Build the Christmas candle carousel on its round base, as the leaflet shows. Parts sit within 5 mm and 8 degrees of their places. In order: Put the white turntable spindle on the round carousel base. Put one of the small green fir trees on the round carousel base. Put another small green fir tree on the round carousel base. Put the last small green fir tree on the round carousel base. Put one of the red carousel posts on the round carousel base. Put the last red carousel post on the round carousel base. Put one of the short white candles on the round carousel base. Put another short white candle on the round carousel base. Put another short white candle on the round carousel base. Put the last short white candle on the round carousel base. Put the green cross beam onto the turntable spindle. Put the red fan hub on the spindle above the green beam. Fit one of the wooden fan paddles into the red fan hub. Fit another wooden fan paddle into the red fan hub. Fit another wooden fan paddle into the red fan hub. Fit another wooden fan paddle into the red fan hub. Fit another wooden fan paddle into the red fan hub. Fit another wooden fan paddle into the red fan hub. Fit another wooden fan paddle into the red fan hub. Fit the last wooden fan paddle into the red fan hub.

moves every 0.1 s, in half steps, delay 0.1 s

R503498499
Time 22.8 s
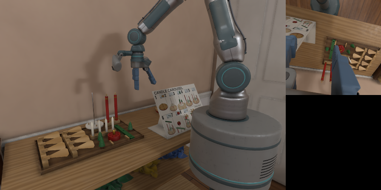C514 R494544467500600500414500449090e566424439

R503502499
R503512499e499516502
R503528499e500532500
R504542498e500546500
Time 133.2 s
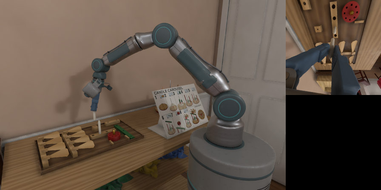C514 R432573483478597495522500402012e530478453

R562462600500526498500
R566476603500526500500
R568482603502526500500
R569482601502528500500
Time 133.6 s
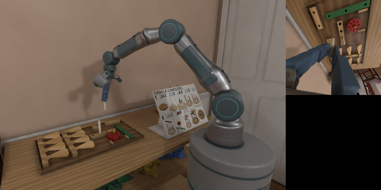C514 R445567503478597498504499400012e538474460

R569482602502528498500
R572484601500528498500
R573484601500526500500
R574484598500528500500
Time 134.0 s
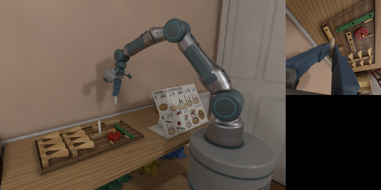C514 R458564524478598502485499401012e544473467

R575484597502528500500
R576482596502528498500
R578482597502526499500
R579482596502528499500
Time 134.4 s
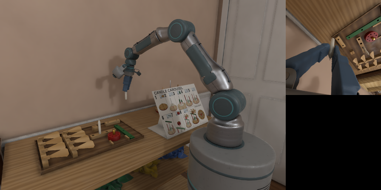C514 R473561543479598507466499406012e550472473

R582484594502528499500
R580484592500528500500
R582484591500528500500
R585484592502528499500
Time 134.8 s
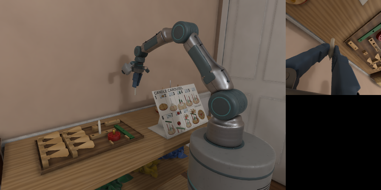C514 R489559562481598510449499414012e556474481

R587482590502528499500
R587482588502528499500
R587484585500528500500
R588484586502528499500
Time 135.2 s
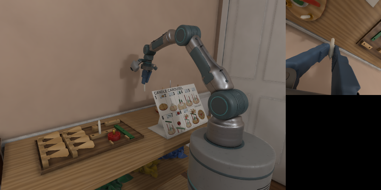C514 R507556580483598514433499426012e562477489

R589482584501528499500
R590484582501528499500
R591484581500528500500
R593484579500528500500
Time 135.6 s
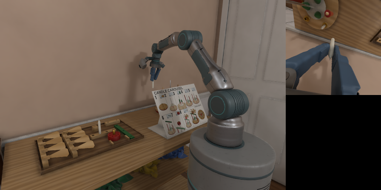C514 R525553597486598516420499440012e567483498

R594484578501528498500
R595486575501528498500
R594498573501528498500
R590518569501526498500
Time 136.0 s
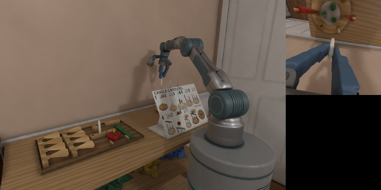C514 R544551613490598518410499457012e573494509

R578552560503522499500
R561582546502518501500
R539602527502512501500
R523614514501508498500
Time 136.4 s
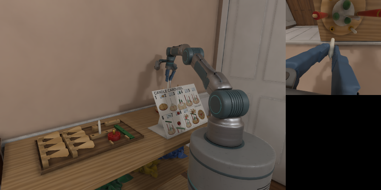C514 R557566624492598519405498469012e578505517

R508616502
R502614499
R499594496502500501500
R499570496
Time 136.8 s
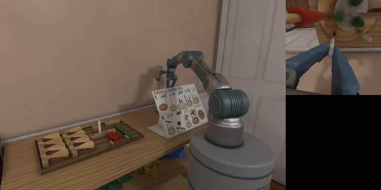C514 R558588625494598519404499471012e578509519

R499536496
hold
hold
hold
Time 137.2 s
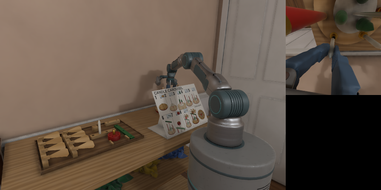C514 R558593625493598520404499471012e578510520

hold
R499496496
R498496493
R496496493
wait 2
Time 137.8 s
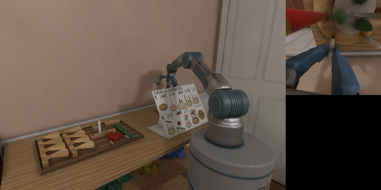C514 R558593624493598520404499471012e578510520

hold
R500502494
R500506494499500498500
R500508494
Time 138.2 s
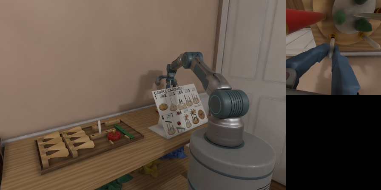C514 R558594624494598520404500471012e578510520

R499508496
R499508496
R499508496
R499512496
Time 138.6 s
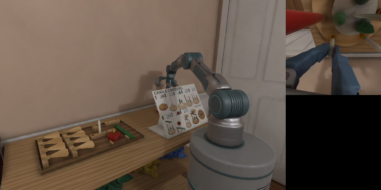C514 R558596624494598519404500471012e577511520

R499516496
R499518496
R499516498
hold
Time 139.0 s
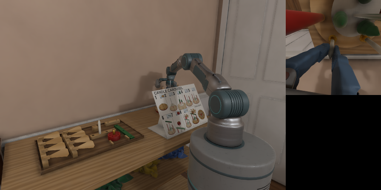C514 R558600624494598519404500471012e577512521

R499500496
hold
hold
R499500496500500500516
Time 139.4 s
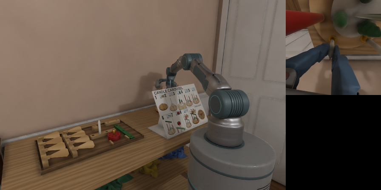C514 R558600624494598520404500471012e577512521

hold
hold
hold
R501496498
hold
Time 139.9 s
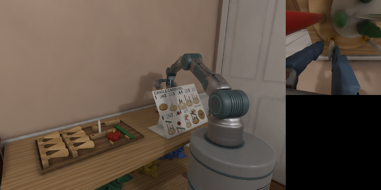C514 R558601624494598519404500471029e577512521

R499492498
R497474495
R496448493
R499418489
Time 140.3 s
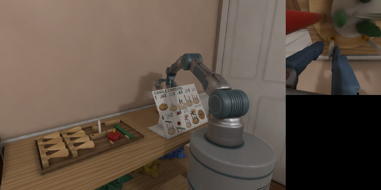C514 R557598624494598519404500471029e577510520

R498402487
R491394483500498500500
R475402474498496499500
R448436453498492499500
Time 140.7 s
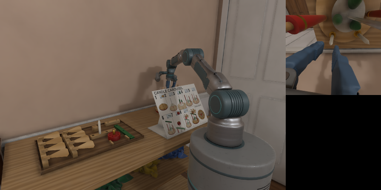C514 R556580621494598520404500470029e577501515

R420474433496488499500
R406500420496486499500
R406504419496484499500
R410504418496484499500
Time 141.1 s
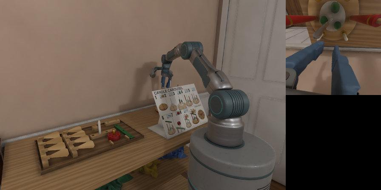C514 R541575608494598517407500463029e570492507

R409502416496486498500
R409504414496486498500
R411504414496486500500
R413504412496484500500
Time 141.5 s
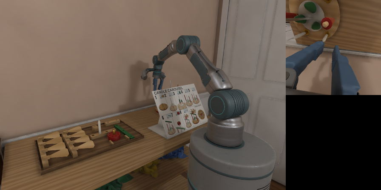C514 R522576592493599514412501453029e562485498

R414504411496484500500
R415504411497486498500
R419504411497486498500
R418504410496486499500
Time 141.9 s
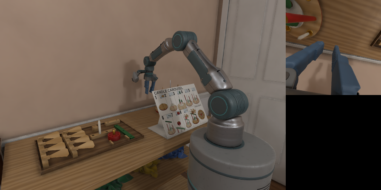C514 R505578575493599512417501445029e555481490

R420504408496484499500
R421502408496484499500
R422504407496486499500
R424504407496486499500
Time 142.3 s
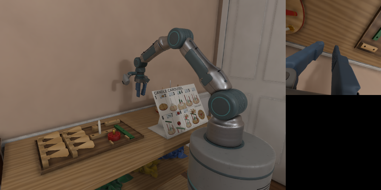C514 R489579557493599509423500436029e548479482

R426506405497486497500
R427504402497486497500
R427504403496486499500
R429504404496486499500
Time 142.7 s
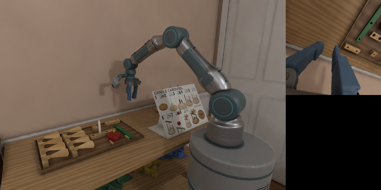C514 R473580538495600506430501429029e541479474

R431504402496484498500
R434504401496484498500
R435504400496486498500
R435504401497486500500
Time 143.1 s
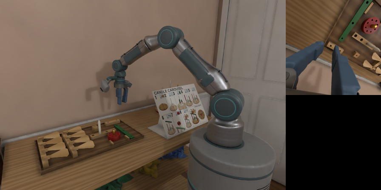C514 R459582518496600503438500422029e533481467

R434502399497486500500
R437502398498486497500
R440504398498486497500
R442508399497486499500
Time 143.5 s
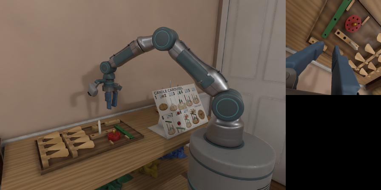C514 R445583498498600502445501416029e525484459

R448510405497488499500
R460522429497490499500
R474532455
R491524480
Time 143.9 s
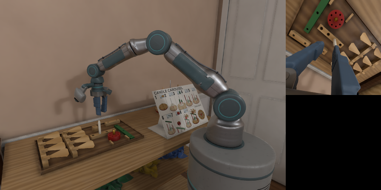C514 R435587481499600501452500412029e519489453

hold
hold
R504498500
hold
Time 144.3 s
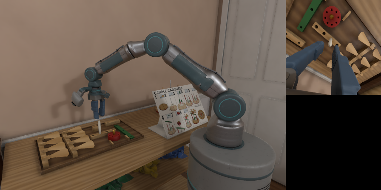C514 R434589480499600500452500412029e518489453

R503508501
R503524501
R504542500
R504552500
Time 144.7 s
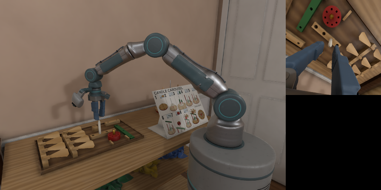C514 R434593480499600500452500412029e517491453

R504546500500498500500
R505536502
R505520502500500500500
hold
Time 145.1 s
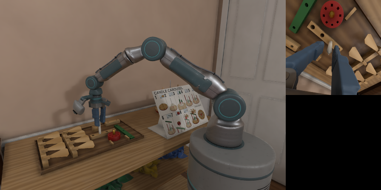C514 R434602480499600500453500412029e515494454

hold
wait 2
R503498501
R505498502
hold
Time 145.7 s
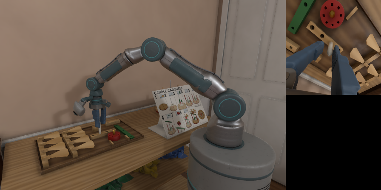C514 R434603481499600500453500412029e515494454

hold
hold
R502496499500500500472
hold
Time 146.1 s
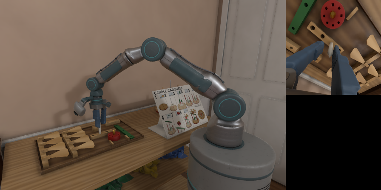C514 R435603481499600500453500412028e515494454

hold
hold
R503492501
R502470499
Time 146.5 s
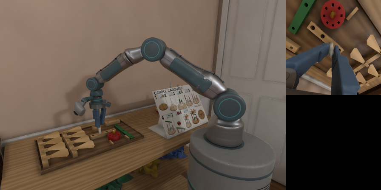C514 R435602481500600500453500412013e515494454

R502442499
R504412500
R507394505
R520390521
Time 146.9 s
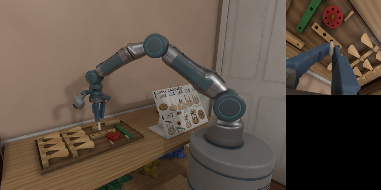C514 R435587481499600500453500412013e520488453

R535400540
R557434564
R573468581
R582496588
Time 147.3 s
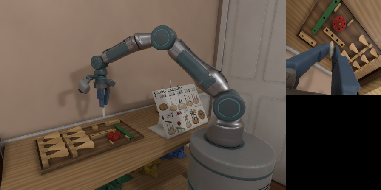C514 R445574493499600500453499412012e528480457

R582506588
R585512586
R589512584
R592512582
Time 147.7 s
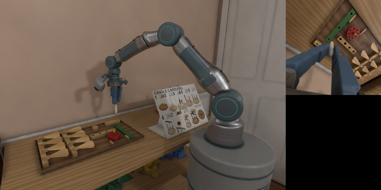C514 R461576510499600499453499412012e537476464

R591512580
R594512576
R595512574
R596510573
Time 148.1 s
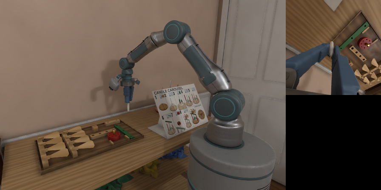C514 R480579526499600499453499412012e545474470

R598512572502500499500
R601514568
R601512566
R601510566
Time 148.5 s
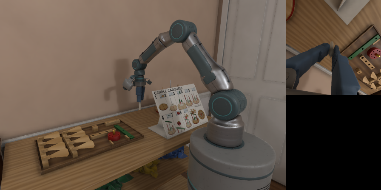C514 R499582540499600500453499412012e554472476

R602512563
R604512562
R607512558
R606512557
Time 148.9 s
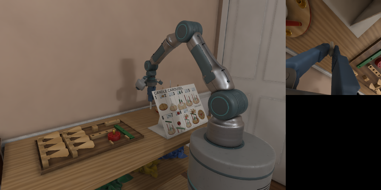C514 R520585553499600500453499412012e562472482

R607512556
R606512554504500498500
R608512553
R606512550
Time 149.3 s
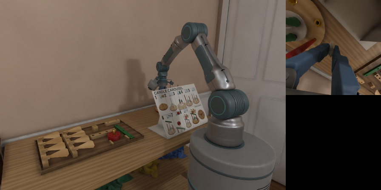C514 R541588564499600501453500412012e571473488

R601514546
R578520536
R552524522
R523518508
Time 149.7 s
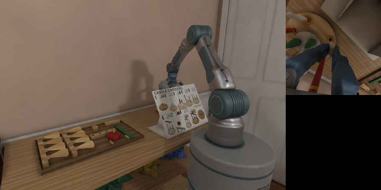C514 R558592572499600501453500412012e578476494

R506506499
hold
hold
hold
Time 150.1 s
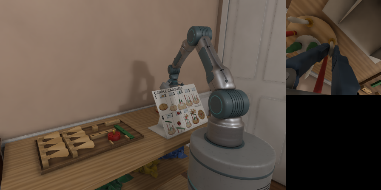C514 R559593572500600501453501412012e578476494

hold
hold
R496498497
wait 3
R496500497
R493504499499500498500
